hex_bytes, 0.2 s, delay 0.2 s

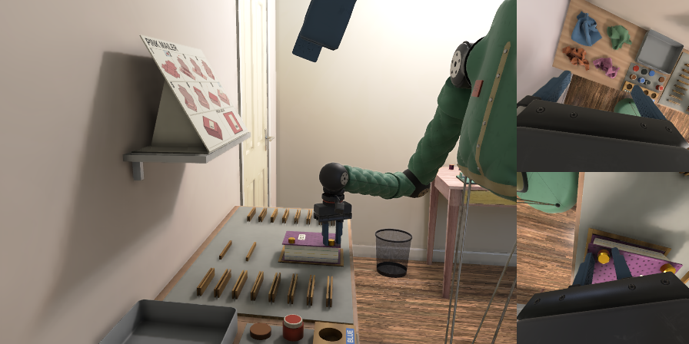R 228 488 1250, 0 100 0, -96 0 -28, 33. L 38 -32 286, -36 93 1, 5 0 100, 110. Base. Camera 573, 0 21 98, 100 1 0

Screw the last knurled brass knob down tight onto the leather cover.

7FA7FA8027F78012F8B3B804802803800800800000800800800
